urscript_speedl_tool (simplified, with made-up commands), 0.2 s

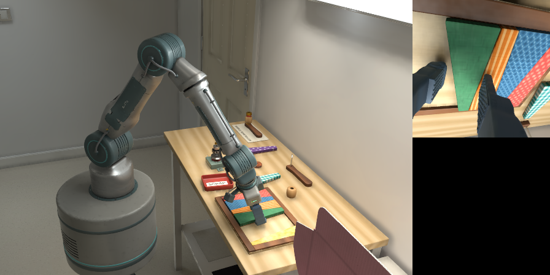R 172 804 1102, 28 90 35, -24 -28 93, 49. Base. Camera 844, 1 45 90, 100 -1 0

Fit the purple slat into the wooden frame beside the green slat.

speedl(in_tool([-0.038, 0.059, -0.053, 0.01, 0.02, -0.02]), a=5)
rq_move(115)
set_base([0.000, 0.000, 0.00])
